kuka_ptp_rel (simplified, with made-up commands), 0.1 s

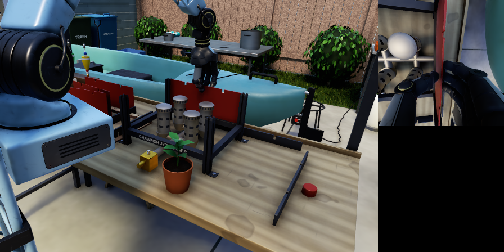R joints -33 39 -29 102 31 38 -26, 758 137 208, 15 3 -99, 96 23 15, 6, tips 0 -16 175, 30 13 177, 0 13 178, -30 13 177. Torso joints 669. Base. Camera -96 -614 544, 65 63 -42, 71 -71 3

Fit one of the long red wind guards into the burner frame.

PTP_REL {A1 -0.37, A2 -0.43, A3 -0.31, A4 -0.09, A5 -0.37, A6 0.51, A7 0.44}
GRIP(12.5)
